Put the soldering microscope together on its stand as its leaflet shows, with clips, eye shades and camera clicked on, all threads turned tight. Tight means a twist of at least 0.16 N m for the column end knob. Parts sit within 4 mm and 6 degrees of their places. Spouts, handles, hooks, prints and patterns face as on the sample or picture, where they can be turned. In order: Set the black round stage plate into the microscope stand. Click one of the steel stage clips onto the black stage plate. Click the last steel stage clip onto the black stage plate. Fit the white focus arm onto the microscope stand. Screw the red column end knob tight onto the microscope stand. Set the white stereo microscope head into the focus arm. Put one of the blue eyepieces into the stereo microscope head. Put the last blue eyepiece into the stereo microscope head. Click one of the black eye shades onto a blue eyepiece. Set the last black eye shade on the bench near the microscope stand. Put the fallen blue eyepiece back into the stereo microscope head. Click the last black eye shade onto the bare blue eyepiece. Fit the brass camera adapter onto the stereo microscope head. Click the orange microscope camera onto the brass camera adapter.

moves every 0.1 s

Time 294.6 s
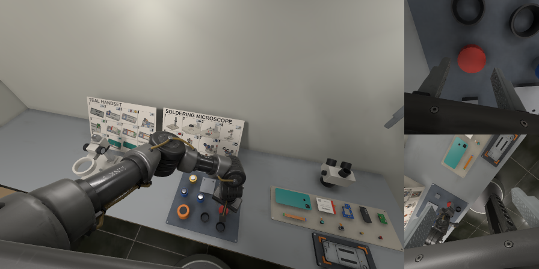C549 R613569305500600500555500416110e639497249 L526699315500600500415500553059e473599320 E507548

L498515496500501500500
L498519496
L499516498
L499510500
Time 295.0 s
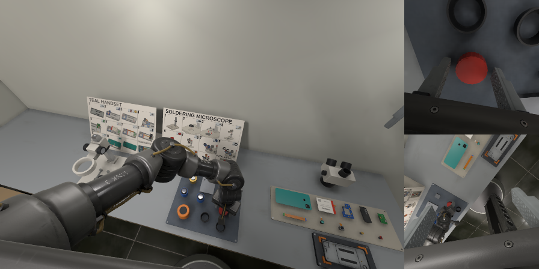C549 R613569305500600500555500416110e639497249 L525706314500600500416500554059e474603317 E507548

hold
hold
L500500500500500499497
hold
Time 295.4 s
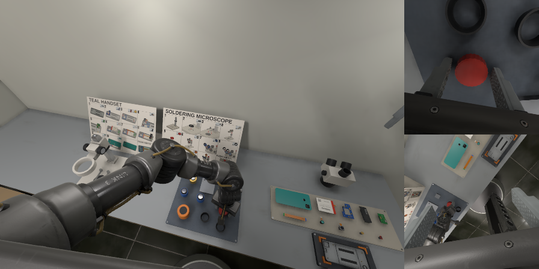C549 R613569305500600500555500416110e639497249 L525706314500600500416500554056e474604317 E507548

L500500500500500500497
hold
L500500500500500500497
hold
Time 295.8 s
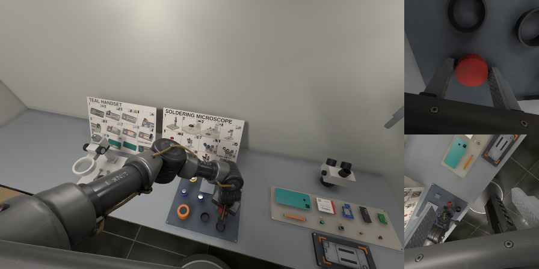C549 R613569305500600500555500416110e639497249 L525706314500600500416500554050e474604317 E507548

L499500500500500500497
hold
L500500500500500500497
hold
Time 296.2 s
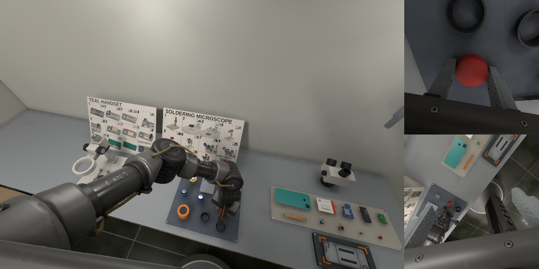C549 R613569305500600500555500416110e639497249 L525706314500600500416500554044e474604317 E507548

L500500500500500500497
hold
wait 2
L499489500
L498476501500499500500
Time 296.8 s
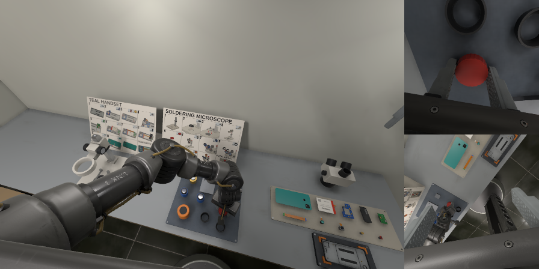C549 R613569305500600500555500416110e639497249 L525706314500600500416500554043e474603317 E507548

L490462505500498500500
L480456508500497500500e475474526
L468455514500497500500e465471529
L462458517500497500500e459471527
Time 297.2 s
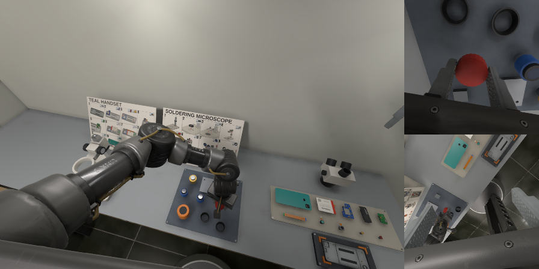C549 R612569305500600500555500416110e639497249 L519690317500600500414500551043e465594326 E507548

L456462520499497500500e454474523
L453464521499496500500e451474520
L451468521e450473517
L451470521500497500500e452465516
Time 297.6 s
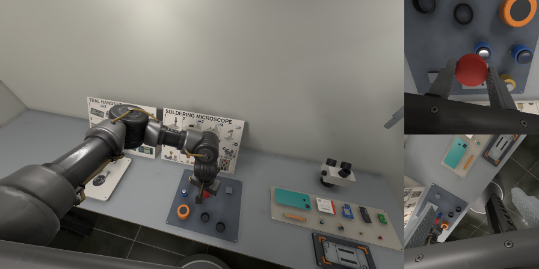C549 R613569305500600500555500416110e639497249 L502677324501600500412501547043e447585334 E507548

L450472522500497501500e453466512
L449473523500496501500e451468508
L448475522499496500500e447475502
L448476523500497500500e448475499
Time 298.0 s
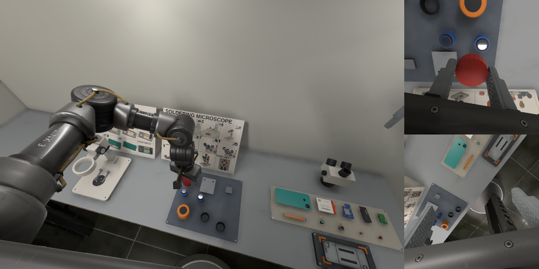C549 R613569305500600500555500416110e639497249 L485667332500600500410500544043e428572338 E507548

L448477523500497500500
L447478524500497501500
L448479523499496500500
L447479524500497500500
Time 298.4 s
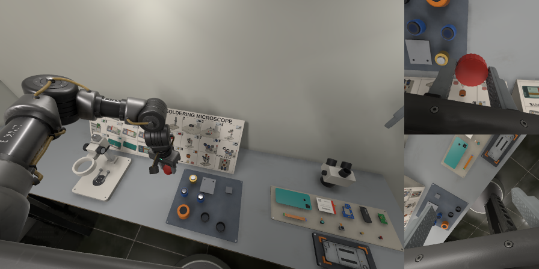C549 R613569305500600500555500416110e639497249 L463657342500600500408500540043e408564335 E507548

L447480524500497500500
L447481524500497500500e459481483
L446482524500496501500e464482483
L447483524500496501500e468483482
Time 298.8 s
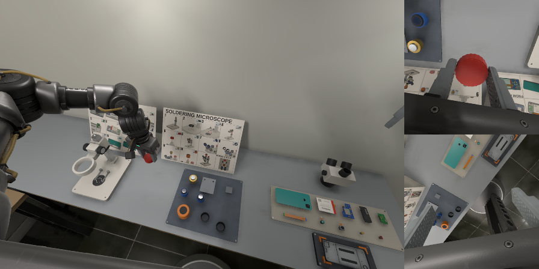C549 R613569305500600500555500416110e639497249 L443650351501600500407501536043e392557328 E507548

L446483524500497501500e470487483
L446485523500497500500e473482483
L445485524500497500500e479480485
L445486525500496500500e483482487
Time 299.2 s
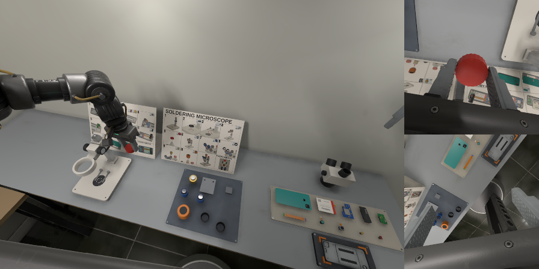C549 R613569305500600500555500416110e639497249 L423645360501600500405501532043e382551322 E507548

L445487525
L445488525501497500500
L445489524501497501500
L445491524500496501500
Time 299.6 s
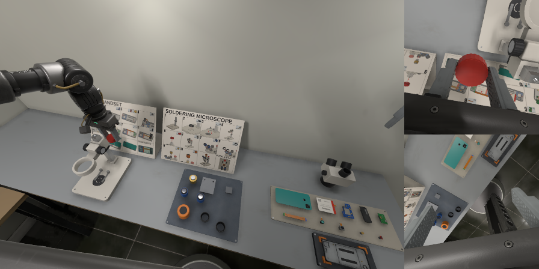C549 R613569305500600500555500416110e639497249 L402640369501600500404501528043e377548318 E507548

L447493524500496501500
L450496523
L456500520500498501500
L463504517
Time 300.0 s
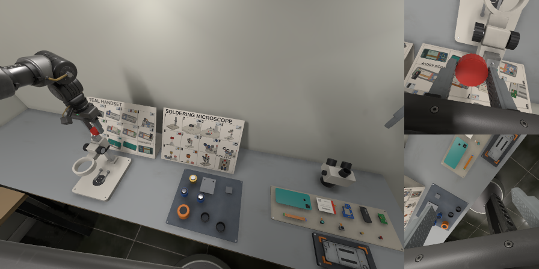C549 R613569305500600500555500416110e639497249 L385638377501600500403501524043e379549320 E507548

L474509512
L483512507
L492509503
L497504501
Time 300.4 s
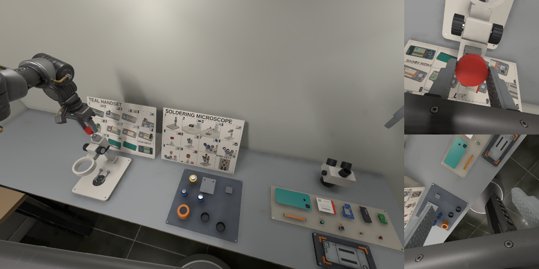C549 R613569305500600500555500416110e639497249 L375641381500600499403500523043e383553323 E507548

hold
hold
hold
hold
L500506500501499500500
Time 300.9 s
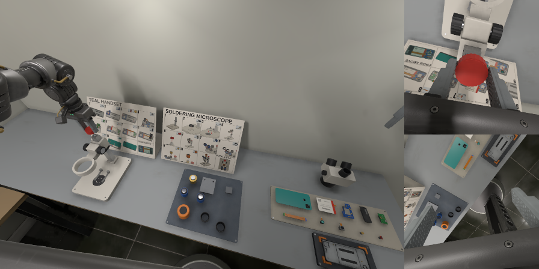C549 R613569305500600500555500416110e639497249 L375642381500600500403500523043e383553323 E507548

L500511500
L500514500
L501512500
L501510500
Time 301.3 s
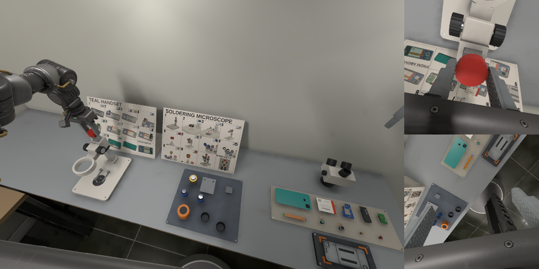C549 R613569305500600500555500416110e639497249 L375647381500600500403500523043e384555323 E507548

L500508500
L500504500
hold
hold
hold
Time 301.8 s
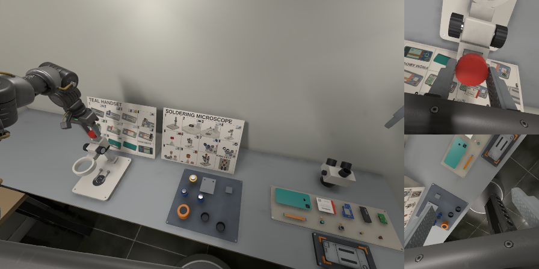C549 R613569305500600500555500416110e639497249 L375648381500600500403500523043e384557324 E507548

L500501500500523500500
L500501500500545500500
L500501500500560500500
L500501500500562500500e500499501
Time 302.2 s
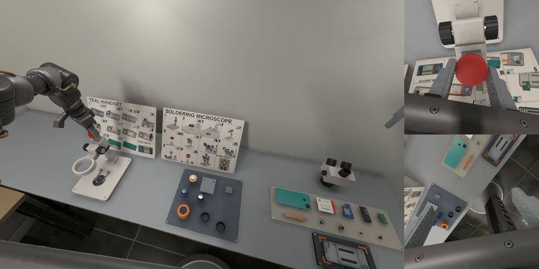C549 R613569305500600500555500416110e639497249 L375648381500600500417500555043e384555324 E507548

L500501500500562500500
L500501500500562500500e500502501
L500501500500561500500e501503500
L500501500500561500500
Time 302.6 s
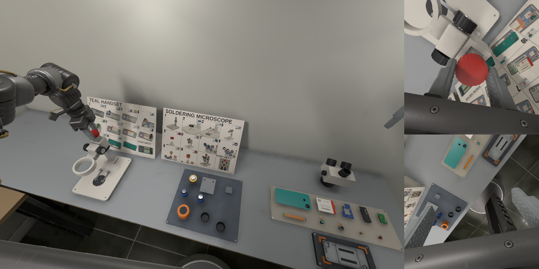C549 R613569305500600500555500416110e639497249 L375648381500600500482500598043e384556324 E507548

L500501500500562500500e501501500
L500501500500562500500
L500501500500562500500e501502500
L500501500500563500500e501503500
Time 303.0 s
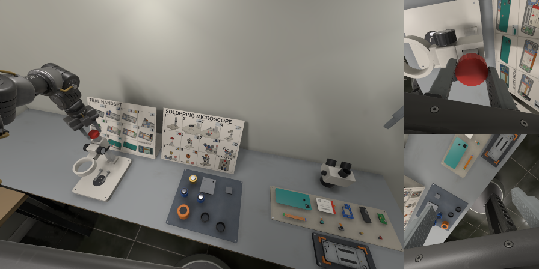C549 R613569305500600500555500416110e639497249 L375649381500600500566500575043e385556324 E507548

L500501500500563500500
L500501500500563500500e500500501
L500501500500562501500
L500501500500562501500e500502499
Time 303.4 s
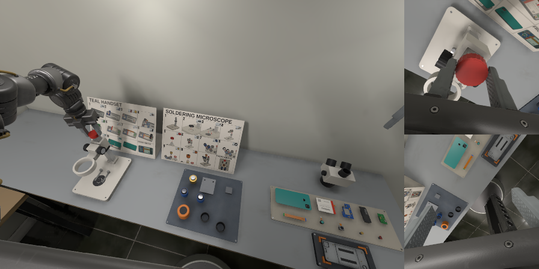C549 R613569305500600500555500416110e639497249 L375649381500600500600500503043e385555324 E507548

L500501500500561500500
L500501501500561500500e499505500
L500501501500562500500
L500501501500562500500e499502500
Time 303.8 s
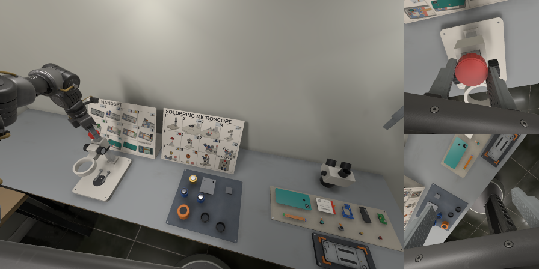C549 R613570305500600500555500416110e639498249 L375649381499600500579500438043e384556324 E507548

L500501501500562500500
L500501501500559500500
L500501500500540500500
L500501500500519500500
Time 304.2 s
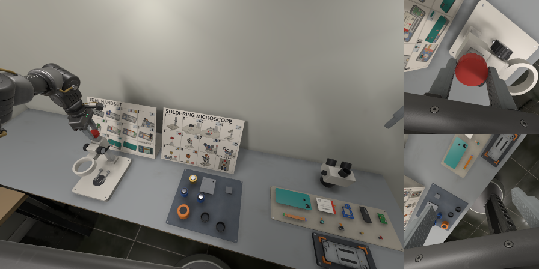C549 R613569305500600500555500416110e639497249 L375648381499600500508500400043e384554324 E507548

hold
hold
L500500500500500500500
hold
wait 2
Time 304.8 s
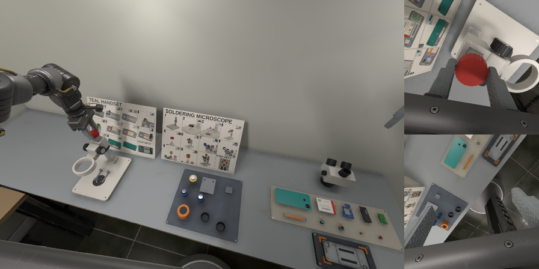C549 R613569305500600500555500416110e639497249 L375648381500600500504500400043e384553324 E507548

L500500500500500500509
hold
hold
hold
L500500500500498500500
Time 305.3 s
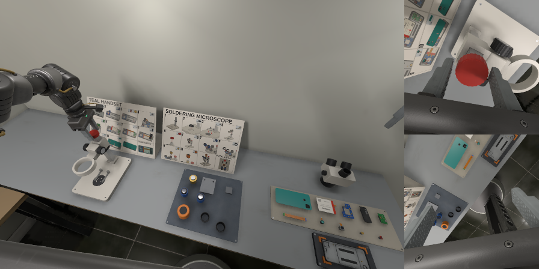C549 R613569305500600500555500416110e639497249 L375648381500600500504500400052e384553324 E507548

L500500500500481500500
L500500500500460500500
L500501500500444500500
L500501499500439500500
